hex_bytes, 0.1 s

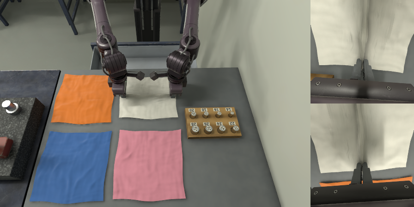R -137 712 445, 0 100 0, 0 0 -100, 2. L 84 712 447, 0 100 -1, -1 1 100, 5. Base. Camera 1626, 1 87 49, 100 -1 0

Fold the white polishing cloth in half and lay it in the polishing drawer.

800800800800800800FD780280E80D800800800FE5800800800
